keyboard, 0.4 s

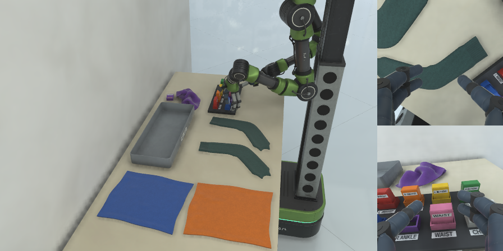R 240 980 1917, -92 32 23, 24 0 97, 54, tips 0 -36 145, 12 35 147, -12 35 147. L 179 923 1568, 0 100 0, -44 0 90, 53, tips 0 36 145, 12 -35 146, -12 -34 146. Base. Camera 1080, -2 55 83, 100 4 0

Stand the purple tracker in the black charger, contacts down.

R> a20 r41 w2 k8 e3
